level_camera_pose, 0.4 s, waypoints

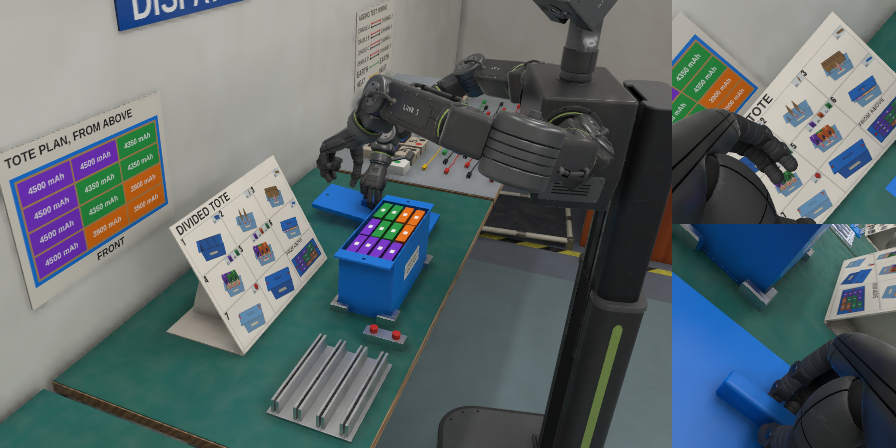R 127 784 1599, 0 100 0, -40 0 -91, 9, tips 13 28 104, 20 50 107, 4 50 105, -8 34 51, -17 32 46. L 19 476 1084, 0 100 0, 83 0 -56, 35, tips 12 -15 104, 20 -63 105, 5 -63 105, -8 -34 55, -18 -33 50. Base. Camera 839, 1 47 88, 100 -2 0
R532696650500600500460500409009t500500500i500500500m500500500r500500500l500500500 L505619521500600500583500444035t500500500i500500500m500500500r500500500l500500500 B500500500

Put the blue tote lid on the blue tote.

R532653649501600500434500425000t502518493i498492497m500492496r500500501l500501500
